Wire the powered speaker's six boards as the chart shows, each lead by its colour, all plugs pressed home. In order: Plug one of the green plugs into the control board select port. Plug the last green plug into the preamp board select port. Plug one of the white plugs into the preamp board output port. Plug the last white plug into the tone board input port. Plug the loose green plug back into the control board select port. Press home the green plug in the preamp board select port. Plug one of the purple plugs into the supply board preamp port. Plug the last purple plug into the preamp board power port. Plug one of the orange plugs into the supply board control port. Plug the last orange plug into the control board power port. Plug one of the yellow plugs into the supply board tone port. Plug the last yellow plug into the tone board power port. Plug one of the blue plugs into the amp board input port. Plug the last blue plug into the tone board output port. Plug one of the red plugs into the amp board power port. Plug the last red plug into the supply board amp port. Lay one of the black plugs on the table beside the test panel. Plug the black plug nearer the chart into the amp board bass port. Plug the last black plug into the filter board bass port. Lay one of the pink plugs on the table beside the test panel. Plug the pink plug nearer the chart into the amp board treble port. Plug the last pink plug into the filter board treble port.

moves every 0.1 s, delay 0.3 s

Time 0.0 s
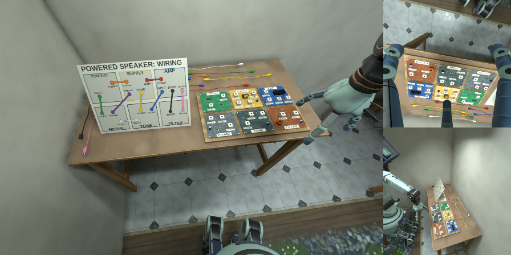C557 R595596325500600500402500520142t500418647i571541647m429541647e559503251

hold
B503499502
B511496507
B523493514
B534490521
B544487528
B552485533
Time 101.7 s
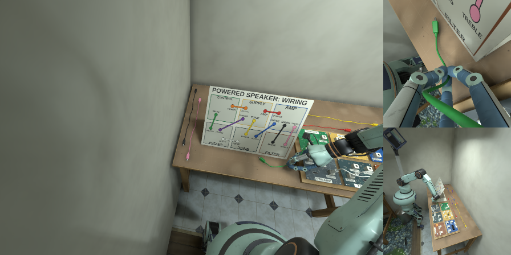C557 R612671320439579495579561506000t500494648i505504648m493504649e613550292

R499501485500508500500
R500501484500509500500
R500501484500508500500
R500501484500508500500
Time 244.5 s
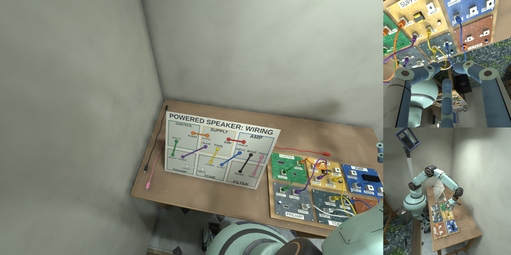C557 R665623304490592462560476424027t500479647i519511646m481511646e606530280

R498500512504462509500
R498500512503462508500
R498500512502463507500
R498500512502463507500
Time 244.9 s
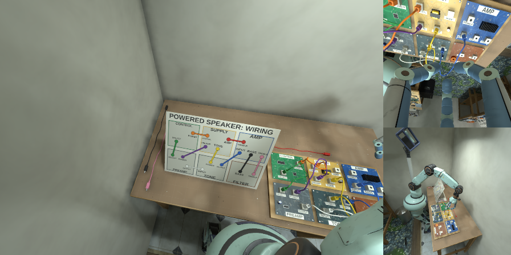C557 R664622309497594466594491468027t500479647i519511646m481511646e603528280

R498501512501463507500
R497501513500462507500
R497501513499462506500
R498500512499462505500
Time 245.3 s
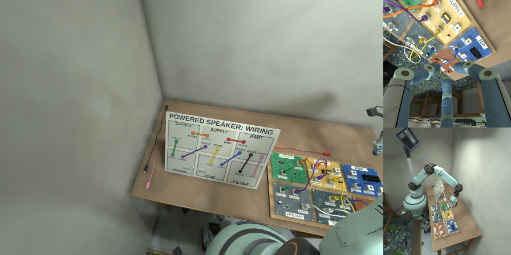C557 R663622314505595470597502525027t500479647i519511646m481511646e600527281

R498500512498462505500
R498499512497462505500
R499499513496462505500
R499500513495462504500
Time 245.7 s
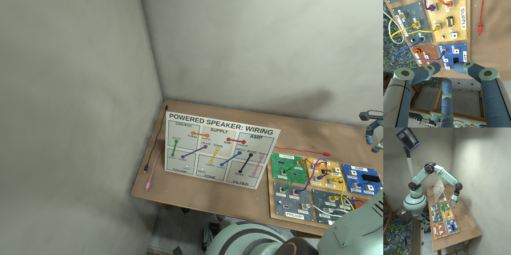C557 R662623320514596474567511574027t500479647i519511646m481511646e597525282

R498504512495462504500
R497508511494462504500
R497517512493462503500
R498526513492463502500
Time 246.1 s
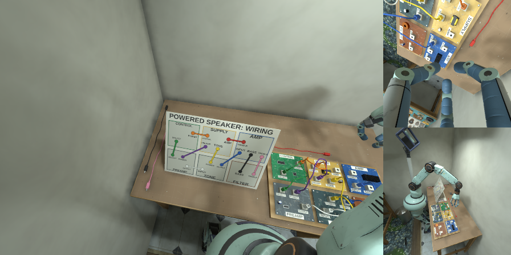C557 R662623326521595477515520597027t500479647i519511646m481511646e595525284

R499536513492463502500
R499544513491462502500
R498548511491464501500
R497550510491466501500
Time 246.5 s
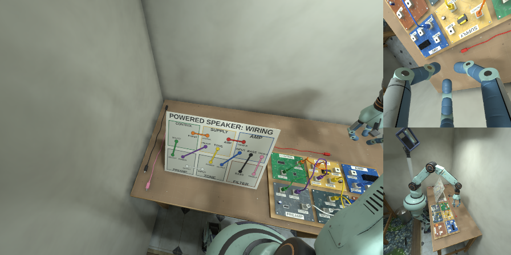C557 R661632331529594481459530586027t500479647i519511646m481511646e595528288

R498548509492471500500
R499546506493478500500
R499539504496486500500
R500531502498492500500
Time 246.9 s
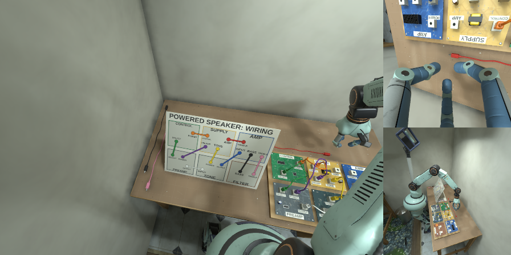C557 R661653336536592485421538548027t500479647i519511646m481511646e598538296

R500521500
R500513500500499499500
hold
R500502500
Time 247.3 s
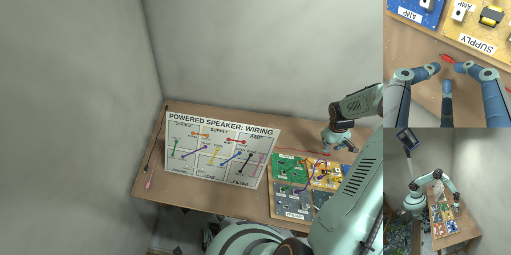C557 R661669337538591486414541530027t500479647i519511646m481511646e601547301

hold
hold
R509507497500499501500
R517515495500498501500
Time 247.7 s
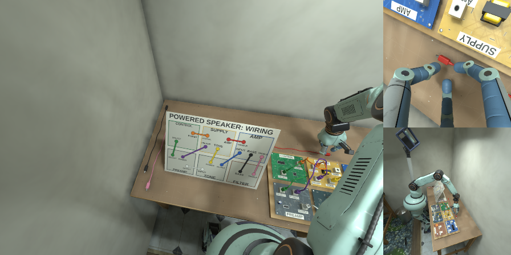C557 R661671338539591487414541530027t500479647i519511646m481511646e601548302

R515517496
R508514498501499500500
R504511499
R502508499
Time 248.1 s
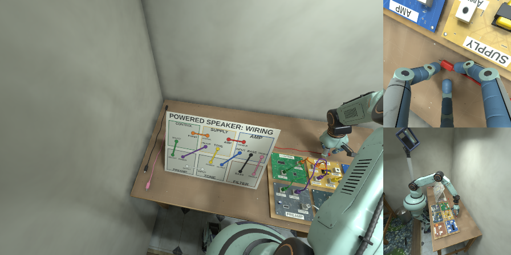C557 R666676336538591487413540528027t500479647i519511646m481511646e604553301

hold
hold
R500502499
Ri503502502
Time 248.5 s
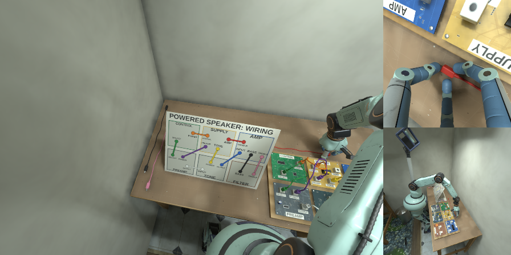C557 R667679336538592488413540528025t500479647i517510646m481511646e606555302

Rt500505500i498499501m504498500
R500502498
R499503498t500505500i497498501
Rt500503500i497498501m504498501
R499503499t500500499i497498501
R500503499t500500499i500501500m504498500
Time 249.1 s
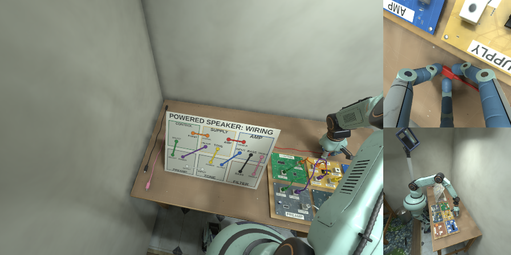C557 R667679336538592488413540528018t500483647i514508646m484508646e606555302

Rt500505498i497499498m503500498
R501503499499500500500t500509497i493497496m507498496
Rt500509497i491496496m507498496
Rt500506498i493497497m506497497
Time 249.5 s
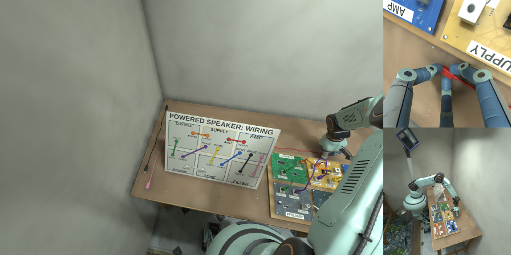C557 R667679336539592488413540528015t500483647i513506646m486506647e606555302

R499502499500500500500
hold
hold
R504502501500499499500
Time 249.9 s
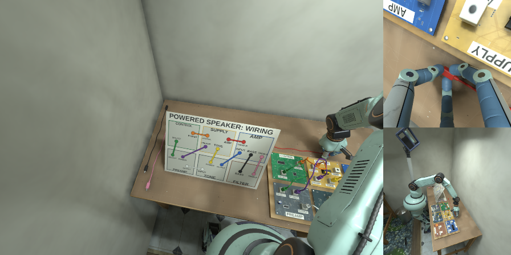C557 R667679336539591488413541528013t500485646i512506646m487507646e606555302

R509502503499499498500
R510502504499499497500t500503499i493498497m507497497
R509502505499498496500i491498496m509497496
R508502504499498495500
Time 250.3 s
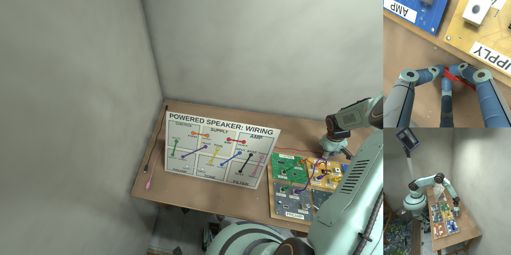C557 R669679336541590488414543527010t500488645i511505646m487506646e607556302

R508502504499498495500
R508502504498497495500
R507501503498497495500i490500496m509498497
R504501502
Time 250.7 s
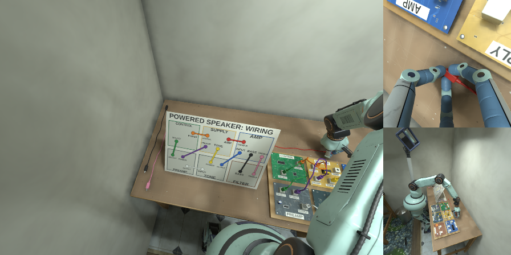C557 R673680338547587488416549523009t500489645i511505646m487506645e607558303

Rm509499496
hold
Rm509499496
Rt500500501i493500497m507499497
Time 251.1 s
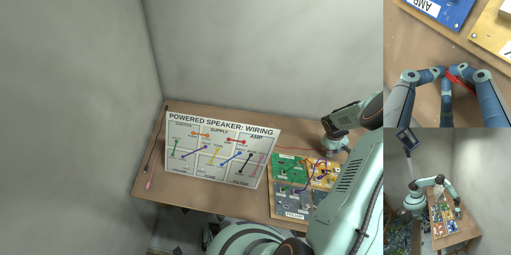C557 R674680339551585487417553520009t500489645i511505646m487506646e606560304

Rt500500501i498500499m502500499
Rt500499500i501501500m499500500
Rt500497499i503502500m497502500
Rt500494500i504503500m496503500
Rt500492501i506505501m494505501
Rt500493501i507506501m494506501
Rt500496501i507506502m494506502
Ri506506502m494506503
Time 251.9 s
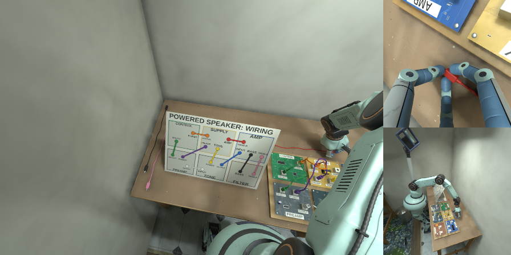C557 R675680339551585487417553520016t500484645i514506645m485507645e606560304

Ri505506502m495506503
Ri505506502m494506503
R500500500i505506502m494506503
R500498500m494507503
R500495499i504505502
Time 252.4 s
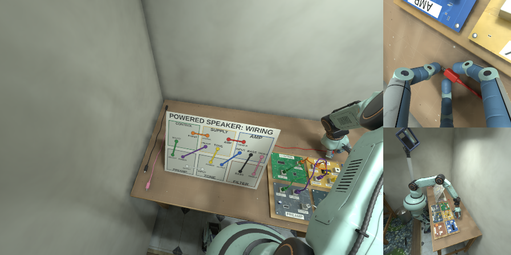C557 R675679339551585487418553520025t500479646i518509645m482509645e606559304

R498492499500500499500i502503502
R492489502499498496500i498499500m500501500
R484488504498496492500i496496499m504496499
R481490505498495491500m505495499
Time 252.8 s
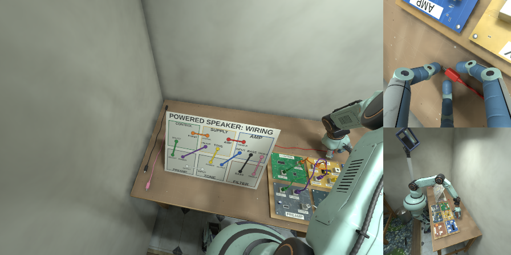C557 R674677338551585487418553520034t500479646i522515647m477515648e606557303

R482493504498495492500m504496499
R489496503499497495500
hold
hold
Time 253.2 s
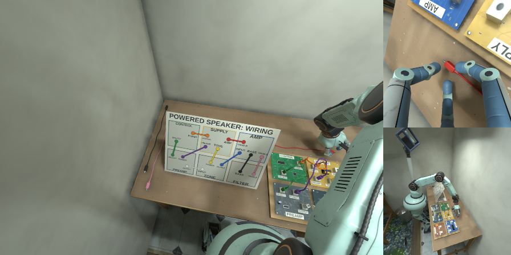C557 R668673340561579489423562514029t500479646i519512647m480512647e599553306

hold
R507505497500501500500
R513509495
R514512496500501500500
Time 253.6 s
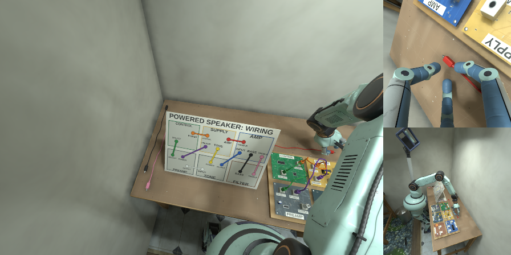C557 R666672341563577490424564512027t500479646i519511647m481511647e598553306

R511512499
R506511499
R503508500
R501505500
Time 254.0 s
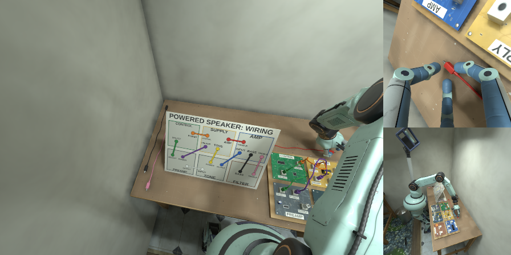C557 R671676339563577489425564514027t500479646i519511647m481511647e602558306

hold
hold
Rt500505500i496499500m504498500
R501502501
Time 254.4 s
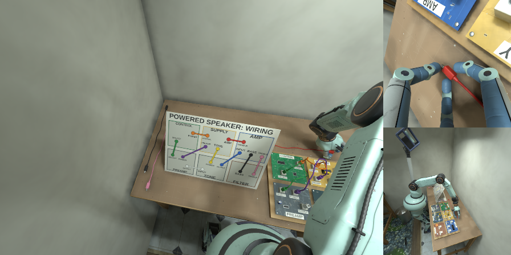C557 R673679339563577489425564514026t500479646i518510646m481510646e603560307

Rt500505500i496499500m504498500
R500502500t500505500i496499500m504499500
Rt500505500m504499500
Rt500505500i497499501m504499500
Rt500505500i501502500m500502500
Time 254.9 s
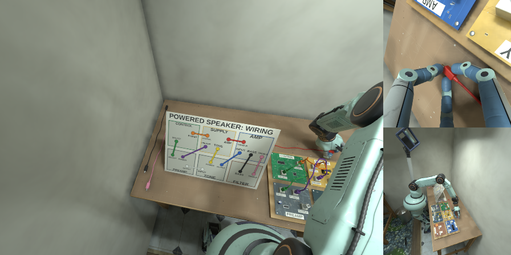C557 R673679339563577489425564514015t500485646i514507646m486507646e603560307

Rt500505500i501502500
R500502500t500502498i496499498m505499498
Rt500504497i491496496m509496496
hold
Ri492497497
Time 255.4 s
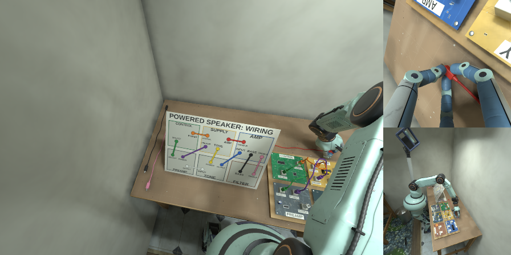C557 R673679339563576489425564514011t500491647i514507646m487507646e603560307

Rt500505497m509497496
hold
R500500500t500507496i490496495m511496495
R500498500t500509496i488495494m512495494
R500495501500501500500t500508496i487495493m513495493
R500488502502501500500i485494492m515494492
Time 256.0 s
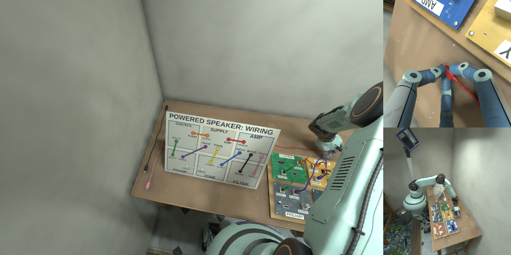C557 R673680339563576489425564514008t500490646i512505646m488505646e603560307

R500480502504502500500t500505497i484494491m516493491
R501473502506503500500t500505497i483493490m518493490
R501467504508504500500t500506497i481493490
R501459506510505501500t500507497i480493489m520493489
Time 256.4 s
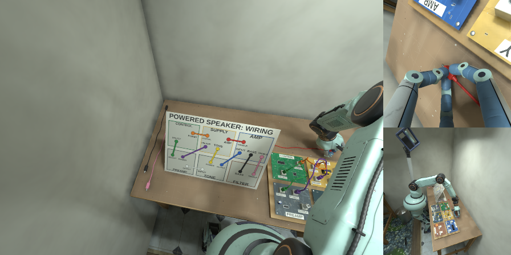C557 R673676340563577490425564516005t500494644i512505646m488505646e602556305

R502453508512506503500t500507496i480493488m520493488
R503450511514507505500
R506447515516508507500i479493488m521493488
R509447518516508511500t500506497
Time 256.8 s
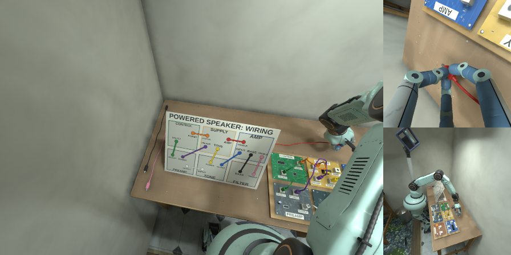C557 R673660342562578496426560529004t500495644i512505646m488505646e599543299

R513447521516509514500m521493487
R515453524516509517500t500505497i479494487
R516460528516507520500
R515470528515505523500i478494487m522494487
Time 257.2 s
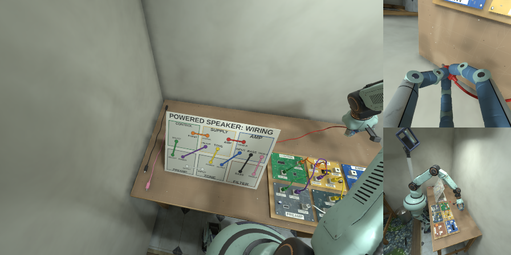C557 R676637349552585508424541551004t500495643i512505646m489505646e598532290

R515480526514504525500t500505498i479495488
R514490519512502524500
R512499509511501522500t500504498i479496488
R509507496509500520500m521495488
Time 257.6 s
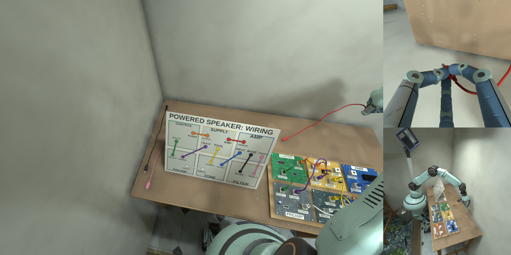C557 R681621361526594524424504565003t500495643i512505645m489505646e607539289

R506514484507499518500
R503520472506498516500
R501523463505498514500t500503498m522495487
R498523455503498512500t500503499i478496488
